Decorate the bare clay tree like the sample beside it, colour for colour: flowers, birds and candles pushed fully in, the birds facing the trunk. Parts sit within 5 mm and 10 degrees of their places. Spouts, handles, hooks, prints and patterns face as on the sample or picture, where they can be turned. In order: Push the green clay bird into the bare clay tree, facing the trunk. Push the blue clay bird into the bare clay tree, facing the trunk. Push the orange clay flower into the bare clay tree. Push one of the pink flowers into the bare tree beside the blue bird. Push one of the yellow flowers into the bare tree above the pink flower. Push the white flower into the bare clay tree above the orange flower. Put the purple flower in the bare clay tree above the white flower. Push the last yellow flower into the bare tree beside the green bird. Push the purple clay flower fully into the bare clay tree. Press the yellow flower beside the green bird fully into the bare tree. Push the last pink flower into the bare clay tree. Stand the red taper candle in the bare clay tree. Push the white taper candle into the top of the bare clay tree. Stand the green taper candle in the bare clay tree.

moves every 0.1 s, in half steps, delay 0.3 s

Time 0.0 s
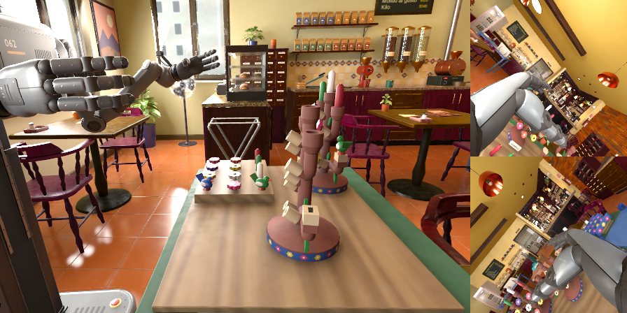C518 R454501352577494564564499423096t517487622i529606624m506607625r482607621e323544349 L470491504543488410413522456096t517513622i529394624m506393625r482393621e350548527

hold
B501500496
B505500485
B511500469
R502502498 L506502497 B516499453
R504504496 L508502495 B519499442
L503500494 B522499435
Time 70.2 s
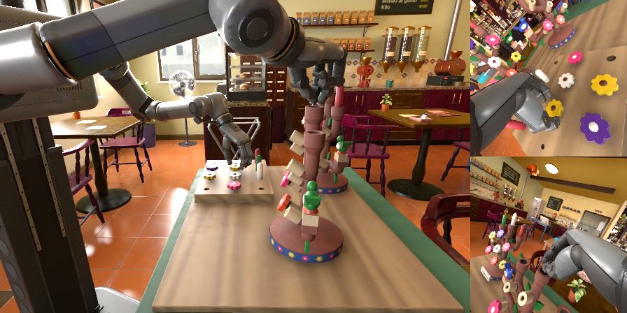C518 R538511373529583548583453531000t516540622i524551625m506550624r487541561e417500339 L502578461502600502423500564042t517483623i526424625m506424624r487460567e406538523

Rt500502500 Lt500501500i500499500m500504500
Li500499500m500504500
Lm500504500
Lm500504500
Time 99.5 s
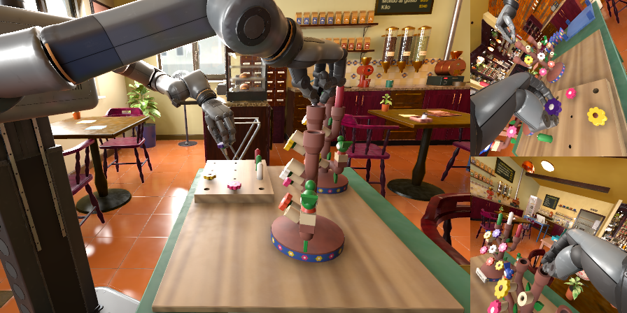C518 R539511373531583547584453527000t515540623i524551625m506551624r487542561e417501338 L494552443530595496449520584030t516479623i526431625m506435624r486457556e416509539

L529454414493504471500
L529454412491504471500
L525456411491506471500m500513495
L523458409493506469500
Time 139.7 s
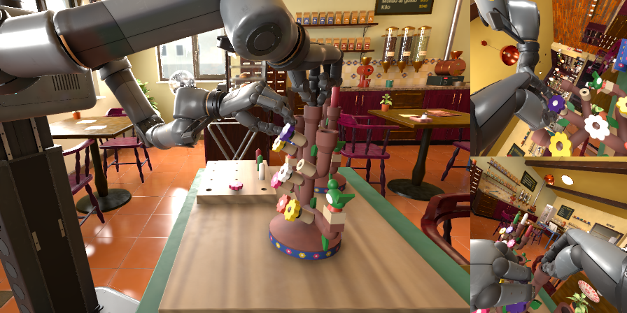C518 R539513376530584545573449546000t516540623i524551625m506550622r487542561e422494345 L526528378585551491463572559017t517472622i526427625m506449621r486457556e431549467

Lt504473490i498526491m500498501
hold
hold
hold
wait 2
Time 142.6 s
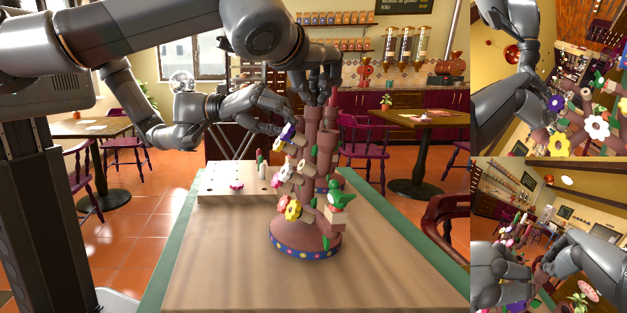C518 R538513375530584545573449546000t515540623i524551625m506552623r487542561e422494345 L526528378587549494463574556016t516471622i526427625m506448622r486457556e432549467

R500496500502494502500 L504504502
R498492502m500498499
R496490502502498500500t501503499 L502502502
L502502502502500500500
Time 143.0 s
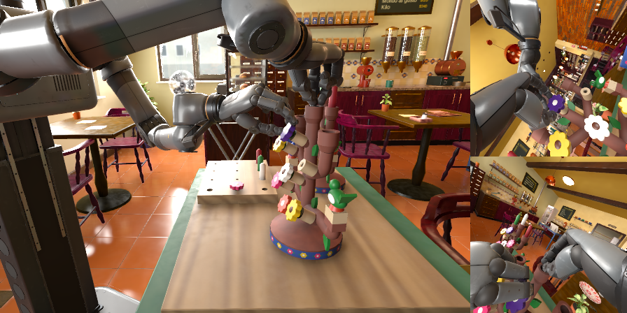C518 R539512375529584546572449548000t515540623i524551625m506551625r487542561e421494344 L526528378587548494463574556017t516470622i526427625m506448622r486457556e432549468

hold
Lt505478493i498526492m500498501
Lt506475491i498527491m500499500
hold
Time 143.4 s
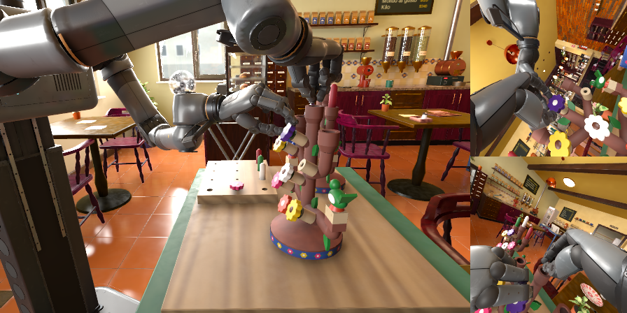C518 R538511375528584547571449548000t516541623i524551625m506550624r487542561e421494344 L526528378587548494463574556017t517471622i526427625m506448623r486457556e432549469

R500494500 L502502502t503487497i499514497m500501500
R502484500 L500500502t499500500i500501500
R502478500 L500498504t499501500i500499500m500499500
R500476500 L503498506t500501500i500498500m500498500
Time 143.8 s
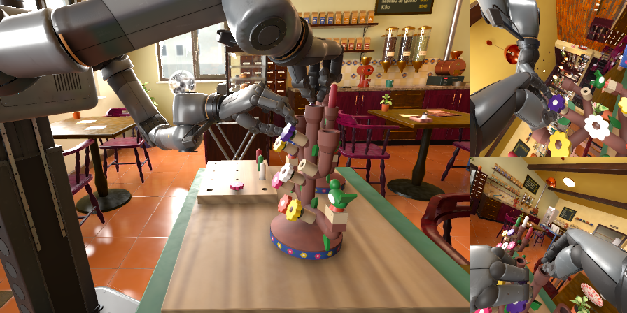C518 R538511375528584547571449548000t516541623i524551625m506550624r487542561e421494344 L526528378587548494463574556017t517471622i526427625m506447623r486457556e432549469

R498480500 L503496506t500502500i500498500m500496500
Lt500503500i500497500m500496500
L498494500t500508500i501492500m500486501r500501504
L494492501t500513501i501488500m500481502r500502506
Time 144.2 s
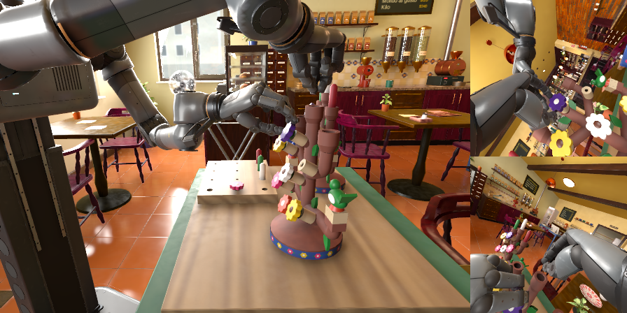C518 R538506375528584547571449548000t516541623i524551625m506550624r487542561e421492343 L527528379587549494463574556020t517472623i526425625m506446623r486457556e432549469

R500500500 L490492501i501491500m500480502r500502508
Rt501503500 L484492500i500497500m500486501
L484492500i500502500r500500504
R500500500 Li500504500r500500503
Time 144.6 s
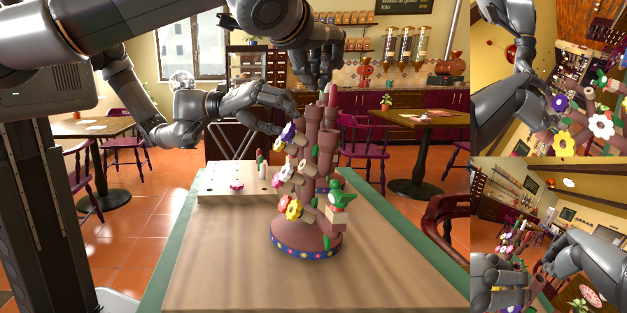C518 R538506375528584547571449548000t516541623i524551625m506550624r487542561e421492343 L526526380587548494463574556042t517482623i527416625m506431624r487459561e432549469

Li500505500
Li500504500m500499500
hold
R499500492500502500500 L492496499t500503500i500499500m500497500
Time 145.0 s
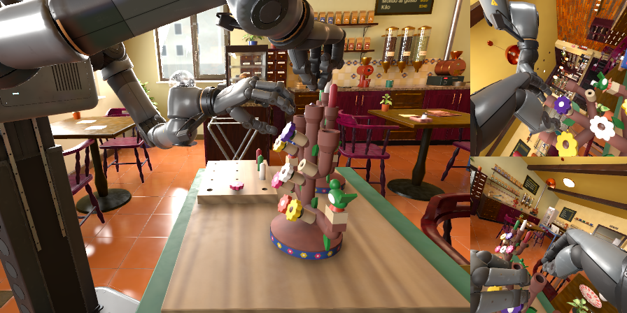C518 R538505375528584547571449548000t516541623i524551625m506551625r487542561e421492343 L524525379587548494463574556052t516487624i527416625m506421625r487460566e432549469

R500498478500508500500 L477490496502500500500i500498500m500497500
R501498456500514500500 L472498485506500499500
R503498435500520500500e484504467 L476516464510500499500e504498485
R505508429500522500500 L478542446514500501500e522488484
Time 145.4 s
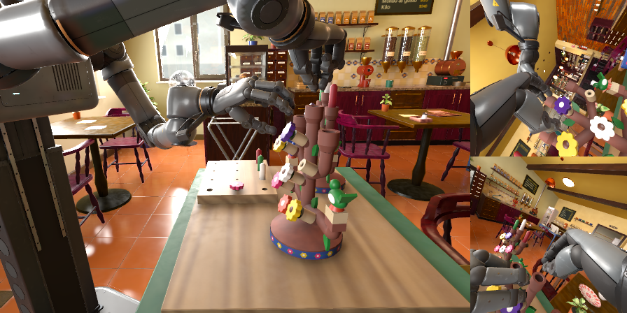C518 R538506375528584547571449548000t516541623i524552625m506551625r487542561e421492343 L523525379587548494463574556051t516487624i527419625m506420625r487460567e431549469

R506526439500522500500 L479564436516502500500e526484479
R504534461500518500500 L481578436516502500500e528482477
R500534484500514498500 L480584440518502500500e523484471
R500526496500510498500 L489586451518502500500e527480473
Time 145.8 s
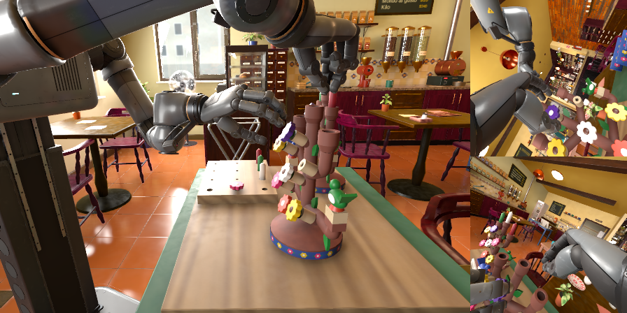C518 R539507360535584542578449536000t516541623i524552625m506551625r487542561e418494337 L517531371587548499463569563055t516489624i527417625m506417625r487460567e433549467

R500514500500504500500 L508582463516502500500e523478473
L524568479514500501500e516484476
L527546489510500501500
L522524498
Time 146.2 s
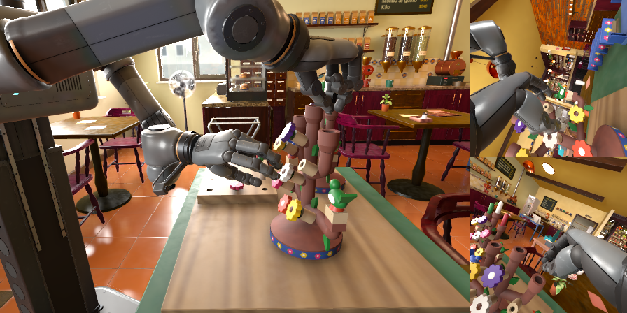C518 R540513356539583538581449528000t516541623i524552625m506551625r487542561e414499333 L515549359588548505464560571056t516489624i527417625m506417625r487460567e439545461

R498498502 L512508501
L504504502
L502500500500502500500
hold
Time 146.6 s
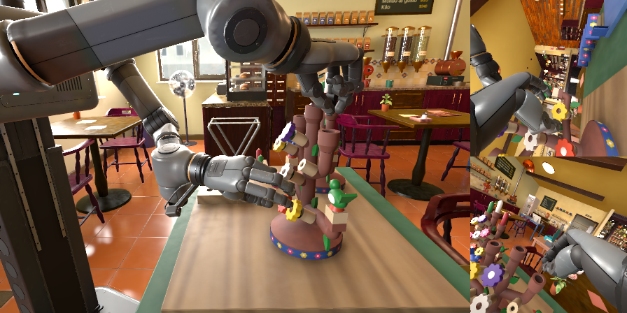C518 R540513356539584538581449529000t516541623i524552625m506551625r487542561e414499333 L520558357588547508463555575056t516489624i527417625m506417625r487460567e441542457

hold
hold
hold
hold
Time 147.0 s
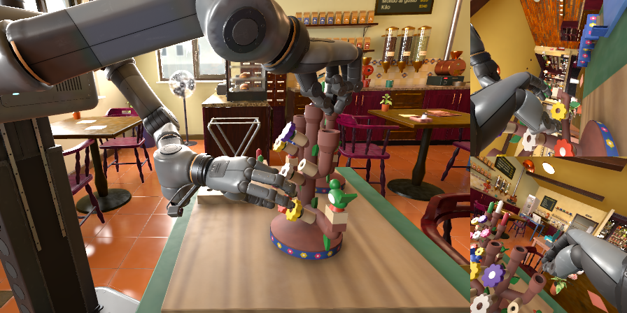C518 R540513357539584538581449529000t516541623i524552625m506551625r487542561e414500333 L521558357588547507464555575056t516489624i527417625m506417625r487460567e442542457

R500512500 L508504501t500497500i500502500m500503500
R500524500 L518510502t500494500i500504500m500505500
R500528500 L522512502i500505500m500505500
R500522500 L520510502t500495500i500505500m500505500
R498512500 L518510502t500496500i500505500m500505500
L514508501t500496500i499505500m500505500
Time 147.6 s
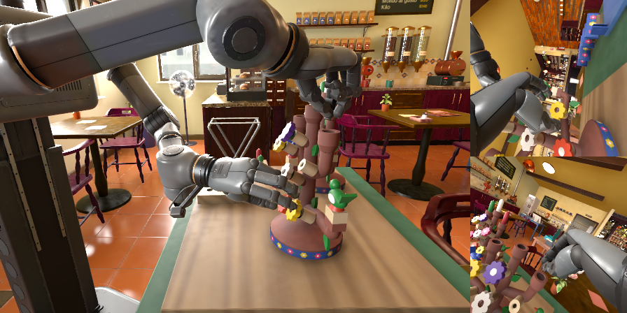C518 R540515357539584538581449529000t516541623i524552625m506551625r487542561e414501333 L522558357588547507464555575054t516488624i527418625m506418625r487460567e442541456

L508504499t500496500i499506500m500505500
Lt500496500i499506500m500505500
L500500500t500501500i499506500m500505500
Li500502500m500505500
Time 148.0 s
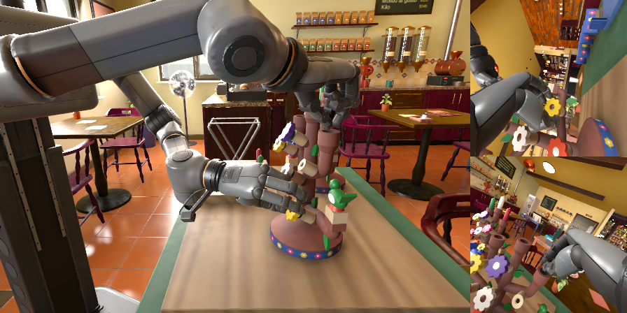C518 R540519357539584538581449529000t516541623i524552625m506551625r487542561e414502334 L527561358588547507464555575040t516482624i526425625m506426625r487460567e444540455

L500500500502498500500m500505500
R500500500 Lm500505500
Lt501492499i500506499m500503499
Lt502480496i499512497m500508496r500500497
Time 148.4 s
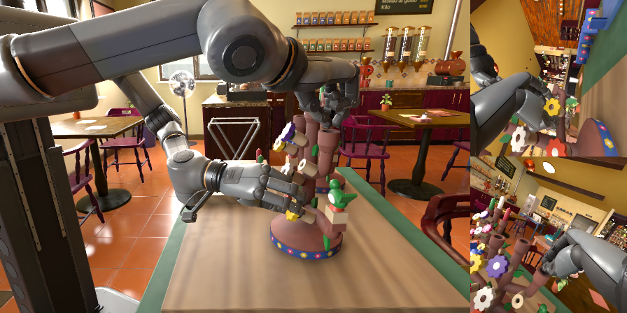C518 R540519357539584538581449529000t516541623i524552625m506551625r487542561e414502334 L527561358588547507464555575035t516482624i526429625m506431625r487460567e444539455

Lt503469492i499517496m500513494
R500500500 Lt502475494i499514496m500511495r500500497
Lt503477494m500510496r500500497
Lr500500497
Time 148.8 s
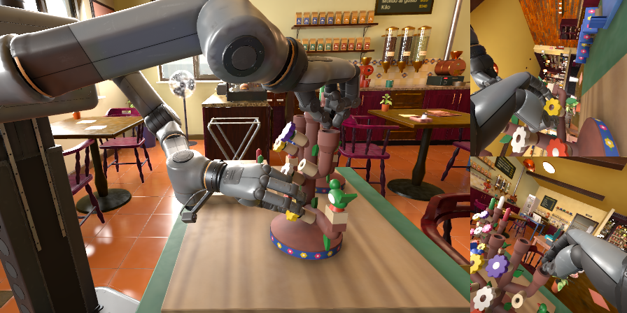C518 R540519357539584538581449529000t516541623i524552625m506551625r487542561e414502334 L527561358588547508463555575031t516480623i526431625m506434624r487460565e444539455

R500502500
R500512502 L500500500r500500497
R502522502498500502500 L502502500
R502526500498500504500
